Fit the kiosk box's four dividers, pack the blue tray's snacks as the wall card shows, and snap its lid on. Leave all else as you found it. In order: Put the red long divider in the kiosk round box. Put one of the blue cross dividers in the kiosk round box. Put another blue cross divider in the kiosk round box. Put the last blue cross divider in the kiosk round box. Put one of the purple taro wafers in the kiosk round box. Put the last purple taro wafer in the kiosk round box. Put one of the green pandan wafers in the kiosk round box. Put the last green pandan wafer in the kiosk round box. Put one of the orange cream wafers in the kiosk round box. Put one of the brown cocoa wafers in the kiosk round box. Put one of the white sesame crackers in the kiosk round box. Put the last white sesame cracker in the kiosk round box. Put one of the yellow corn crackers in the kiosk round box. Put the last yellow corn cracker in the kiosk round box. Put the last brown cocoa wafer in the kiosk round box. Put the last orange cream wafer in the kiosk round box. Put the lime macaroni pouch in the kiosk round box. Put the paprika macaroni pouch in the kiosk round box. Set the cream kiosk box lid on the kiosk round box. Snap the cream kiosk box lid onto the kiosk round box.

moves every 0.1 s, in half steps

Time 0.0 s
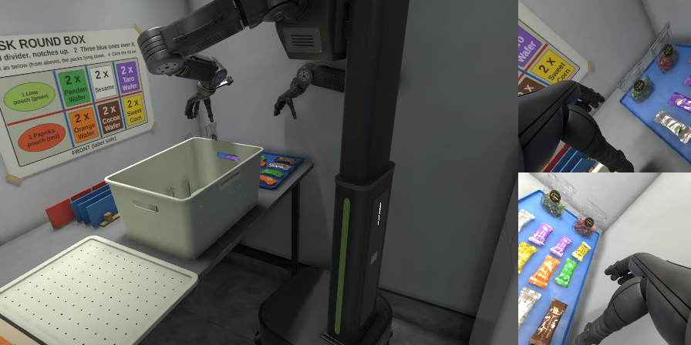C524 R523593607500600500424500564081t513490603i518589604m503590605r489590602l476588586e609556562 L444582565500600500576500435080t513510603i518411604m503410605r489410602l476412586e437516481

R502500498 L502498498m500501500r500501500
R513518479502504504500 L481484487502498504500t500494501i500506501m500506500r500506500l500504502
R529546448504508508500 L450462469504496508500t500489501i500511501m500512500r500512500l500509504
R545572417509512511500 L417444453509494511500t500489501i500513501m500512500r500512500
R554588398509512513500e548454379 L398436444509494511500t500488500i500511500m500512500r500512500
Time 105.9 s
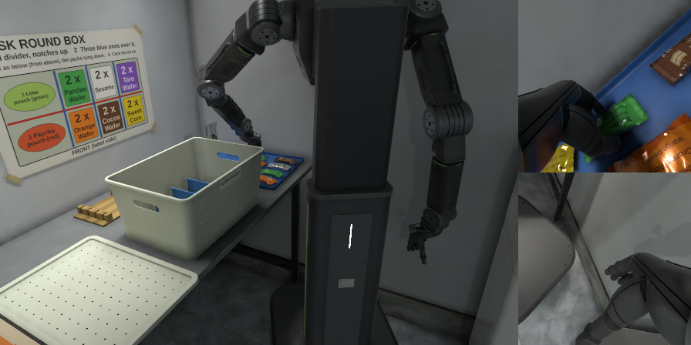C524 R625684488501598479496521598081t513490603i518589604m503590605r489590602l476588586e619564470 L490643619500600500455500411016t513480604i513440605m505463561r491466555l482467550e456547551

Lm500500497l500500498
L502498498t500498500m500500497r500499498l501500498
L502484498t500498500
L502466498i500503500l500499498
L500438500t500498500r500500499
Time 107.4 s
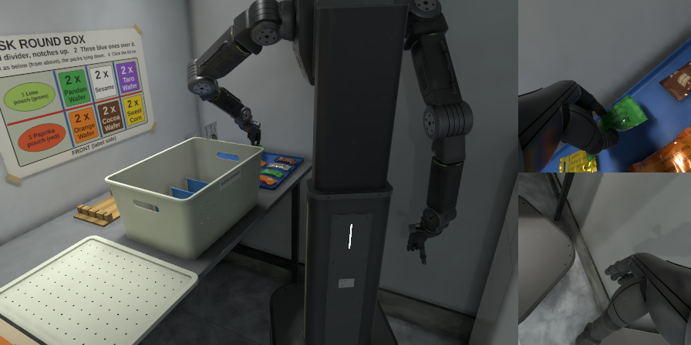C524 R625684488501598479496521598081t513490603i518589604m503590605r489590602l476588586e619564470 L490631619500600500455500411007t513475604i513446605m505463557r492465551l482466546e449543547

hold
L495458490500498500500t499500500i499500500m500500501r500500501l501500501
L489416477498498500500
L477388453i500499500m500500502r500500502l501501502
L468386432496498500500m500500502
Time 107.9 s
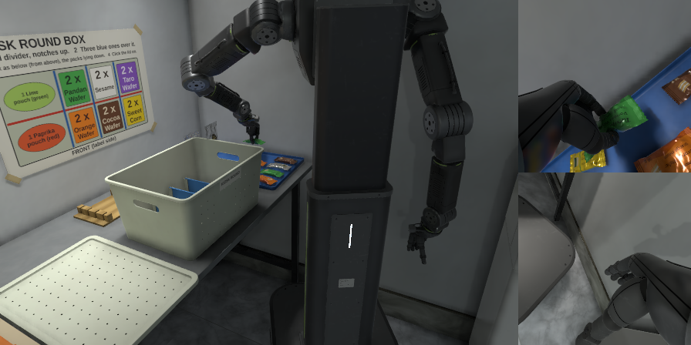C524 R625684489501598479496521598081t513490603i518589604m503590605r489590602l476588586e619564470 L489622617500600500455500410008t512475604i513444605m505464558r492465552l482466547e444538543

L463392416496496498500t500501500m500500502
L458396408494496498500r500500501l500500501
L456400405494496498500t500499500i500502500
L454402403494496498500t500497500i500503500
L454408399494496498500i500504500m500500499r500500499l500500499
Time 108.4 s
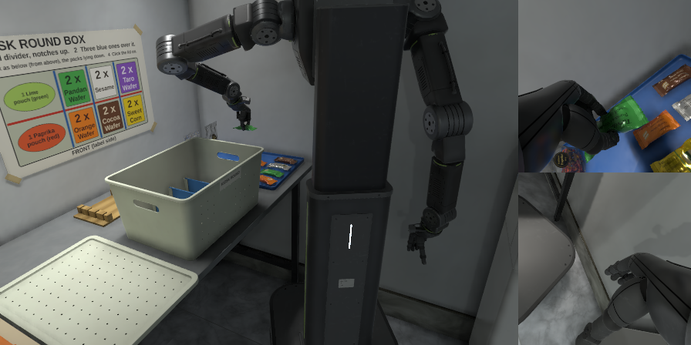C524 R625684488501598479496521598081t513490603i518589604m503590605r489590602l476588586e619564470 L480601600500600497458498409008t512475604i513444605m505464560r492466554l482467549e431521527

L451414393494496498500i500502500r500500498
L449424389494496496500i500502500
L447434383494496496500
L442448379492496497500m500500501r500500501e506390399
L440460376l500500501
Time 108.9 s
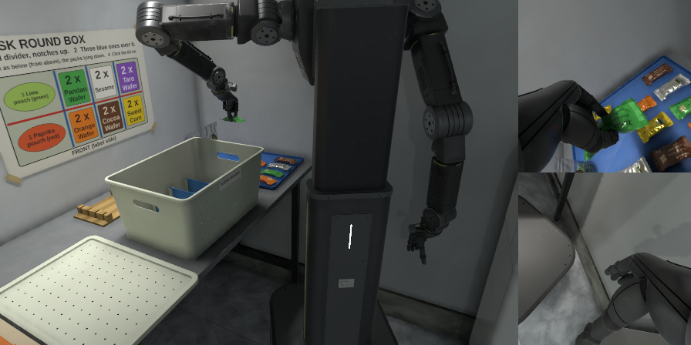C524 R625684488501598479497521598081t513490603i518589604m503590605r489590602l476588586e619564470 L469587578501600494460495408007t512474604i513446605m505464559r492466552l482467547e427499508

L440474374494496498500t500499500
L440484374494496498500i500501500m500500501r500500501
L442492381494496498500
L445496393494496500500
L448500399494496500500m500500501r500500501
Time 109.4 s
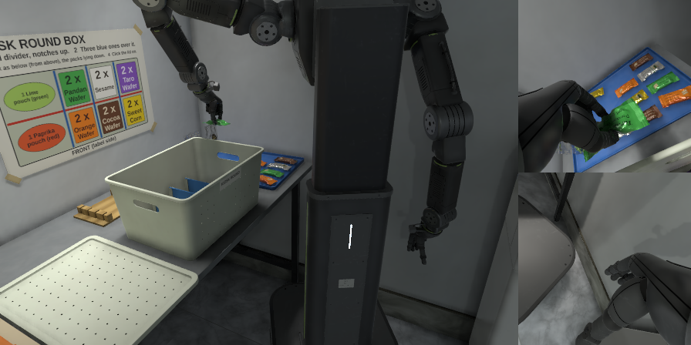C524 R625684488501598479496521598081t513490603i518589604m503590605r489590602l476588586e619564470 L457583554503600491462493408007t512474604i513445606m505464560r492466553l482467548e433475500

L447500395494496500500l500500501
L445498383494496498500
L440498374
L438498370494496498500
L438498370494496498500
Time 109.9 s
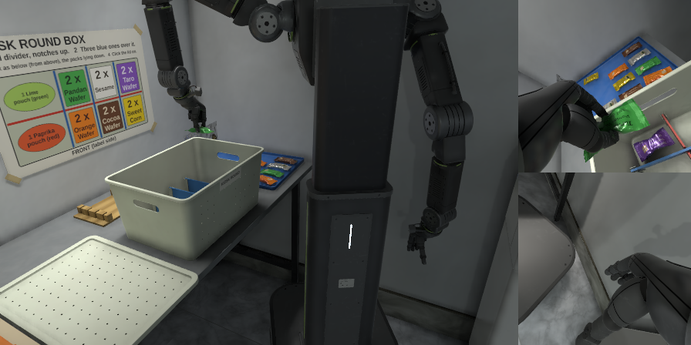C524 R625684488501598479496521598081t513490603i518589604m503590605r489590602l476588586e619564470 L445583531503599489465490407007t512474604i513445606m505464561r492466554l482467549e437464509

L438498372494496498500
L438498374494496498500
L438500372494496498500
L438500372494496498500
L445500385
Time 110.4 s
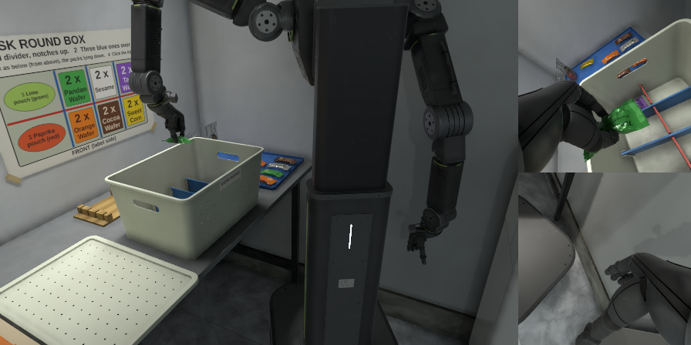C524 R625684488501598479496521598081t513490603i518589604m503590605r489590602l476588586e619564470 L432583506505599486468488406007t512474604i513445606m505464561r492466554l482467549e435468509

L463498422494498500500
hold
hold
hold
hold
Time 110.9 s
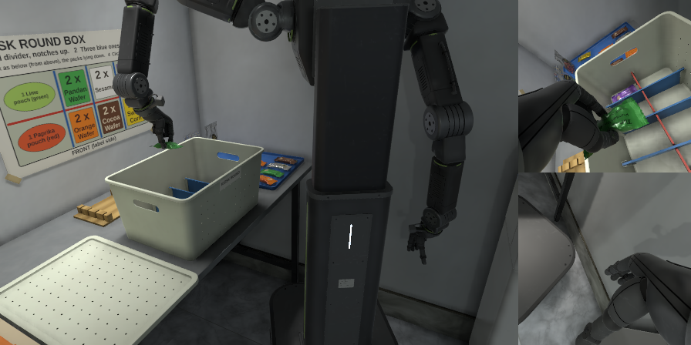C524 R625684488501598479496521598081t513490603i518589604m503590605r489590602l476588586e619564470 L427583496506598483468486406007t512474604i513445606m505464561r492466554l482467549e434471509

hold
hold
hold
L502500504
hold
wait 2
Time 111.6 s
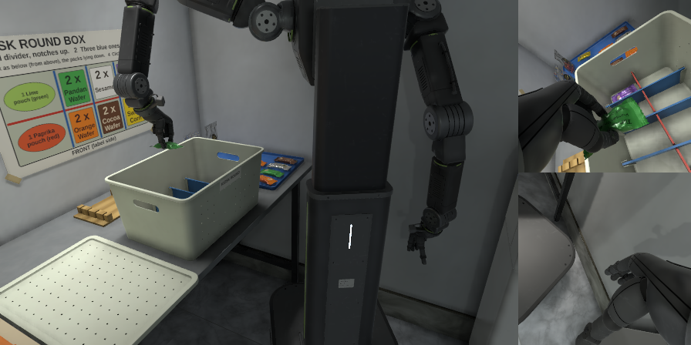C524 R625684488501598479496521598081t513490603i518589604m503590605r489590602l476588586e619564470 L427583496505598483468486406007t512474604i513445606m505464561r492466554l482467549e434471509

L502542502
L502586502
L502622502
L502636502
L502640502
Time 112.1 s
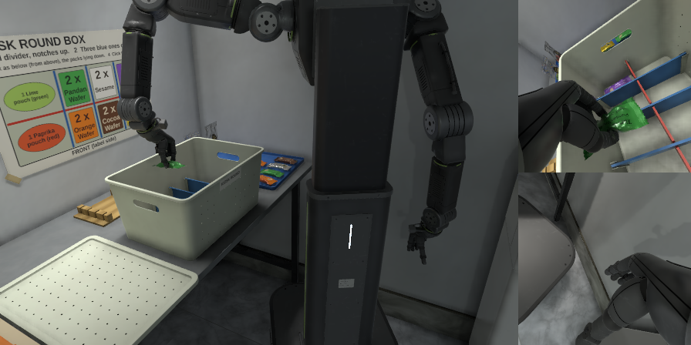C524 R625684488501598479497521598081t513490603i518589604m503590605r489590602l476588586e619564470 L427601496506598483468486406007t512474604i513445606m505464561r492466554l482467549e429485507

L504638502
L504630502
L506618502
L506600500
L506586500
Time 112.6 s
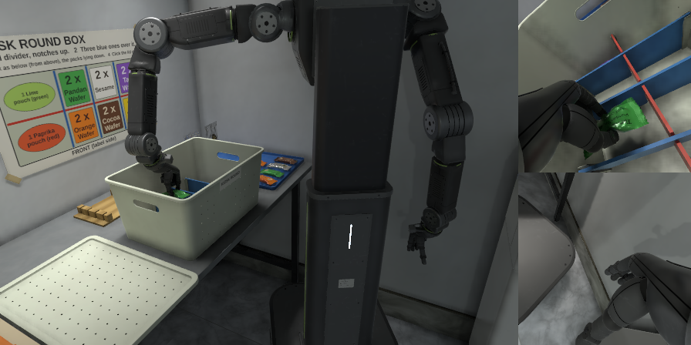C524 R625684488501598479496521598081t513490603i518589604m503590605r489590602l476588586e619564470 L428625496506598483468486406007t512474604i513445606m505464561r492466554l482467549e428510506

L506574500
L506566500
L506546500t500501500i500499500m500499501
L504526500t501505500i500496500r500501501
Lt501508500i500494500l501500501
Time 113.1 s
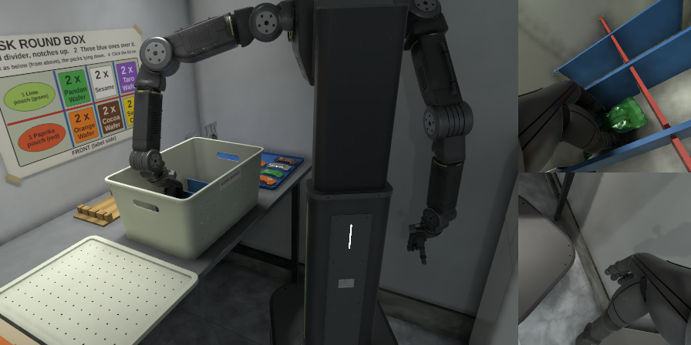C524 R625684488501598479496521598081t513490603i518589604m503590605r489590602l476588586e619564470 L428636496506598483468486406011t513477604i513443606m505463562r492466555l482467549e430522506

Lt500507500m500500501
hold
hold
hold
hold
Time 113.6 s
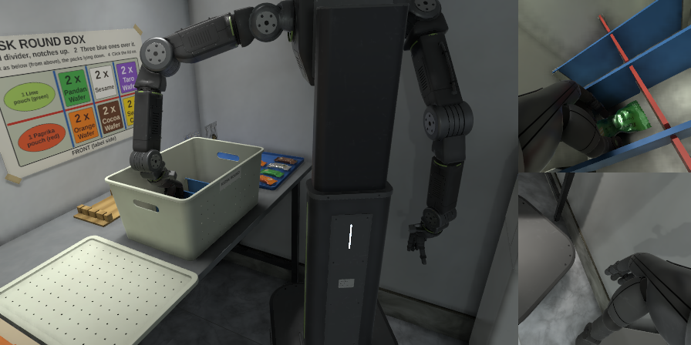C524 R625684488501598479496521598081t513490603i518589604m503590605r489590602l476588586e619564470 L428636496505598483469486406018t513482604i513439606m505463562r492467555l482467550e430522506

hold
hold
L502478502t500499500i500502500
L502452502t500496499i500504499m500500499r500499499l500500499
L500412502i500504499m500500498r500499498l500500498
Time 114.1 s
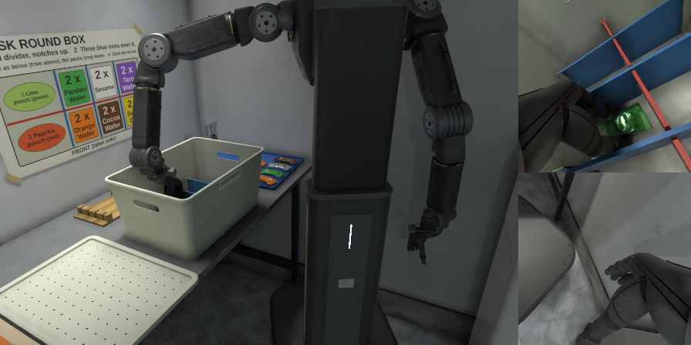C524 R625684488501598479496521598081t513490603i518589604m503590605r489590602l476588586e619564470 L428632496505598483469486406015t513480604i513442605m505463562r492466555l482467550e429519506

L502382500
L502360500t500500501i500500501m500500501r500500501l500500501
L504350502t500500501i500501500m500500501r500500501l500500501
L502346502t500499500i500502500m500500499r499500500l501500500
L504348506t500503500i500497500m500500501r500500501l500500501
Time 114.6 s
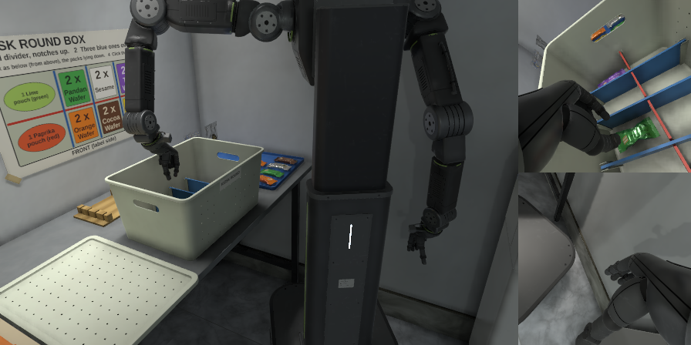C524 R625684488501598479496521598081t513490603i518589604m503590605r489590602l476588586e619564470 L428605495504598483469485406012t513478604i513444605m506463561r492466554l483467549e428494506

L509354521t500509500i500490500
L517370547502502496500t500514500i500485500l500500501
L525406583
L533444614504504494500t500507500
L541474636503504492500
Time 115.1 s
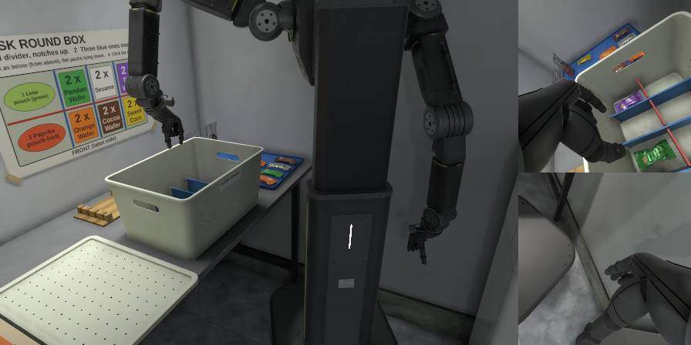C524 R625684488501598479496521598081t513490603i518589604m503590605r489590602l476588586e619564470 L432585508506599484467486406033t513492604i513429605m506464563r492466556l482467550e434470510

L543490646
L545496647502504494500
L545498647504504494500
L553498645504504494500
L563498640504502494500
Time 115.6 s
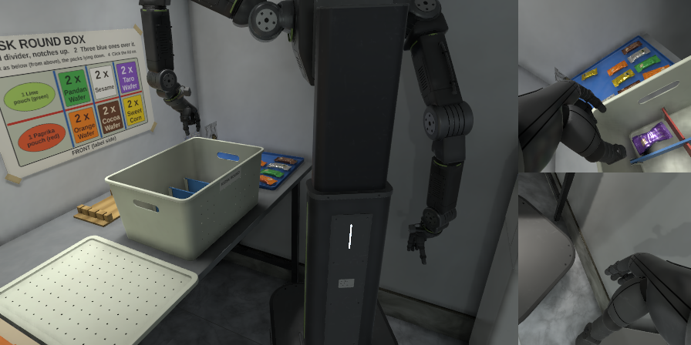C524 R625684488501598479496521598081t513490603i518589604m503590605r489590602l476588586e619564470 L441584536510598484464489407034t513493604i513428605m506464563r492466556l482467550e436467515

L579498633504502494500
L592498622504502494500
L607498608504504494500
L620498593504504494500
L631498574504504494500
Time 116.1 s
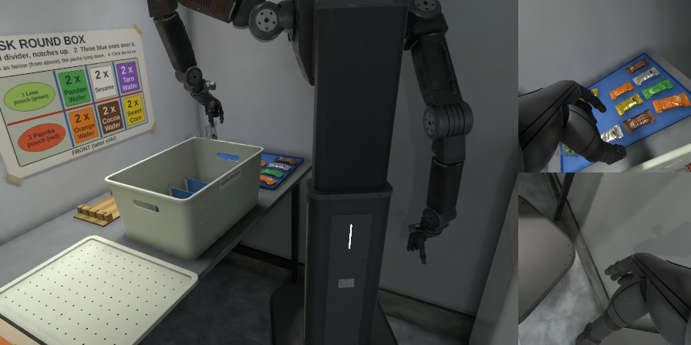C524 R625684488501598479496521598081t513490603i518589604m503590605r489590602l476588586e619564470 L461585558513598485462491408034t513493604i513428605m506464563r492466556l482467550e434471517

L640498561504504494500
L645498551504504494500
L649500549504504494500
L645514549504504494500
L639530547504504494500
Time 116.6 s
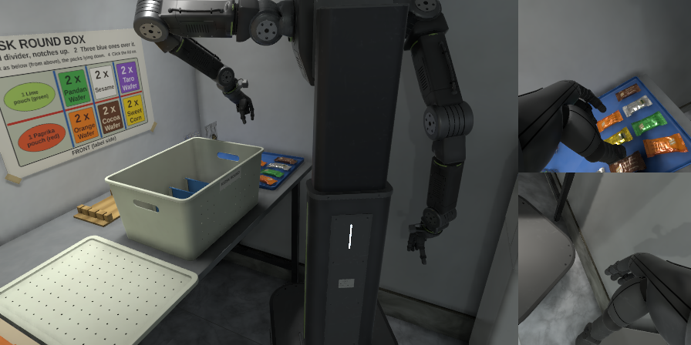C524 R625684488501598479496521598081t513490603i518589604m503590605r489590602l476588586e619564470 L489586568517598486459494409034t513493604i513428605m506464563r492466556l482467550e427497510

L623560542506504494500
L604588534506504494500
L576616523504504494500
L549634515504504494500
L524646506502504494500
